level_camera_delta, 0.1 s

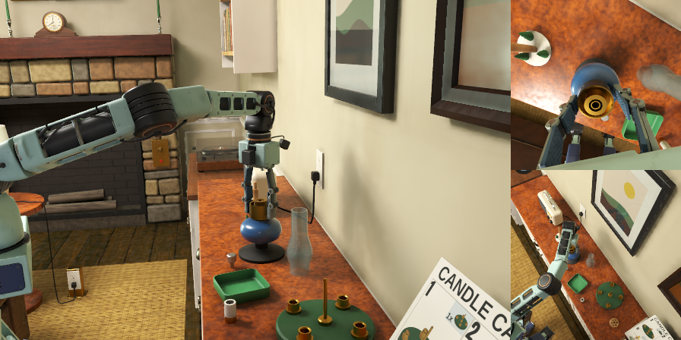R 1 408 1227, -1 100 -1, 73 0 -68, 69. Camera 542, -1 24 97, 100 3 0

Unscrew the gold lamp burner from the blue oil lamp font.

R500499501500502500502
